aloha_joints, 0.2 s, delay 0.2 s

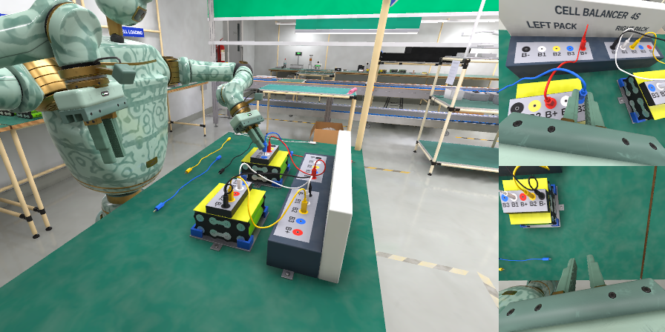R joints 133 84 -100 132 144 -121 79, 370 -348 249, 15 3 -99, 19 -98 0, 21. L joints 99 43 -101 126 60 -77 99, 529 102 138, 66 -25 -71, -35 -94 0, 13. Torso joints 267. Base. Camera 752 -695 431, -29 86 -41, 95 32 1
[1.736, 0.747, -1.760, 2.205, 1.049, -1.347, 1.729, 0.11, 2.326, 1.464, -1.737, 2.308, 2.512, -2.107, 1.387, 0.19, 0.267, 0.000, 0.000, 0.000]

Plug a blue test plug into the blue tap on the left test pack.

[1.699, 0.740, -1.768, 2.189, 1.001, -1.334, 1.733, 0.00, 2.325, 1.463, -1.737, 2.306, 2.511, -2.106, 1.385, 0.19, 0.266, 0.000, 0.000, 0.000]
